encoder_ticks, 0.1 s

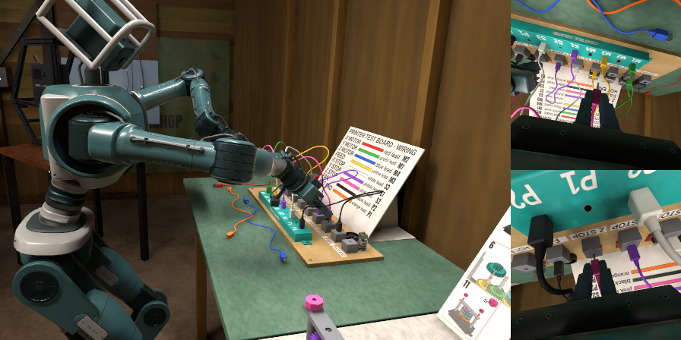R joints 86 31 -101 88 42 -57 76, 648 -140 70, 71 0 -70, 0 100 0, 13. L joints 111 25 -114 123 46 -78 108, 493 61 166, 78 -1 -63, 1 100 0, 13. Torso joints 336. Base. Camera 169 -1109 467, 25 93 -25, 97 -25 3
3026,2405,896,3045,2526,1399,2909,13,3310,2329,754,3445,2572,1163,3281,13,336,0,0,2048

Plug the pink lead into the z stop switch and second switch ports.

3021,2404,895,3041,2520,1402,2911,0,3310,2329,754,3444,2572,1164,3281,0,335,0,0,2048
